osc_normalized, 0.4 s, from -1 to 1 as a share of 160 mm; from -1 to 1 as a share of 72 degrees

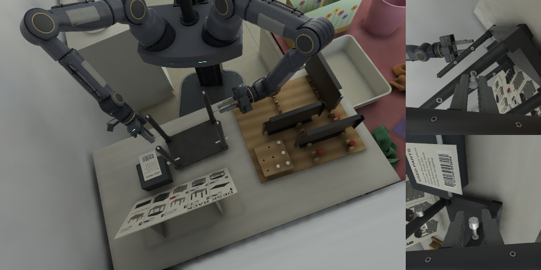R 505 -152 112, 34 42 -84, -79 -36 -50, 24. L 376 141 109, 41 -91 -2, 64 30 -71, 12. Base. Camera 853 252 1092, -34 -17 -93, -5 98 -17

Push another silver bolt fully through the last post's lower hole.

[0.000, -0.001, 0.002, 0.000, 0.000, 0.000, 1.00, 0.000, 0.000, 0.000, 0.000, 0.000, 0.000, 1.00, 0.000, 0.000, 0.000]
